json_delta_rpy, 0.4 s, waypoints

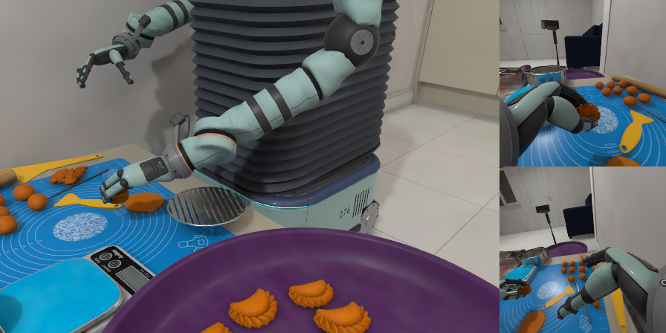R 386 -211 216, 34 73 -59, 92 -38 5, 81, tips 13 -10 103, 18 89 104, 3 90 105. L 502 28 75, 25 -70 -68, -97 -20 -15, 24, tips 15 -22 105, 18 -60 106, 4 -58 106. Camera 778 647 424, -64 -65 -42, -72 69 3

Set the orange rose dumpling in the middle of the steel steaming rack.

{"right": {"position": {"x": -0.1, "y": 0.0, "z": 0.0}, "rotation": {"roll": 0.0, "pitch": 0.1, "yaw": 0.0}}, "left": {"position": {"x": -87.8, "y": 70.8, "z": 6.9}, "rotation": {"roll": -0.2, "pitch": -0.1, "yaw": -1.3}, "grip": 0.28, "thumb": {"thumb_x": -0.3, "thumb_y": -0.5, "thumb_z": -0.5}, "index": {"index_x": 0.0, "index_y": -0.2, "index_z": -0.1}, "middle": {"middle_x": 0.0, "middle_y": 0.8, "middle_z": -0.2}}}
